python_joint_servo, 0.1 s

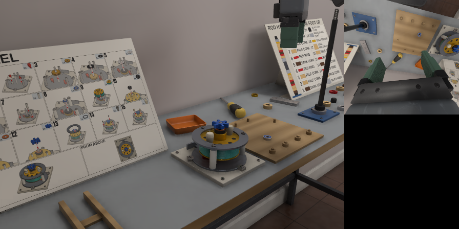R joints 0 6 108 -1 69 -17, 441 -2 1005, -5 -2 -100, -30 95 -1, 86. Torso joints 425. Base. Camera 57 778 1119, 68 -63 -36, -68 -73 -1
arm.servo_j([-0.007, 0.110, 1.882, -0.024, 1.205, -0.291])
arm.gripper.move(0.086)
torso.move(0.425)
base.move(0.000, 0.000, 0.000)

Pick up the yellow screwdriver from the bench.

arm.servo_j([-0.037, 0.258, 1.800, -0.107, 1.190, -0.644])
arm.gripper.move(0.053)
